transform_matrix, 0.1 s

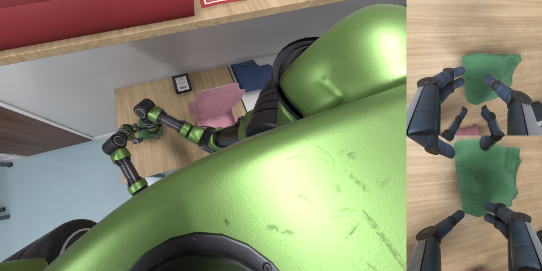R 483 44 876, 26 2 -96, 92 -32 24, 34, tips 0 -27 145, 12 25 147, -12 25 146. L 519 147 876, 15 -18 -97, 89 -41 21, 34, tips 0 26 146, 12 -25 146, -12 -25 146. Base. Camera 76 -28 1670, 26 -18 -95, -56 -83 0
right matrix: 0.305 0.915 0.264 0.483 0.947 -0.321 0.019 0.044 0.102 0.244 -0.964 0.876; gripper: 0.034; thumb: 0.000 -0.027 0.145; index: 0.012 0.025 0.147; middle: -0.012 0.025 0.146
left matrix: 0.435 0.888 0.149 0.519 0.895 -0.407 -0.181 0.147 -0.100 0.212 -0.972 0.876; gripper: 0.034; thumb: 0.000 0.026 0.146; index: 0.012 -0.025 0.146; middle: -0.012 -0.025 0.146
base: 0.000 0.000 0.000

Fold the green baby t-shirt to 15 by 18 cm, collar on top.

right matrix: 0.304 0.916 0.262 0.482 0.947 -0.320 0.020 0.045 0.103 0.242 -0.965 0.876; thumb: 0.000 -0.027 0.146
left matrix: 0.434 0.888 0.151 0.518 0.895 -0.407 -0.180 0.148 -0.099 0.213 -0.972 0.876; index: 0.012 -0.025 0.147; middle: -0.012 -0.025 0.147
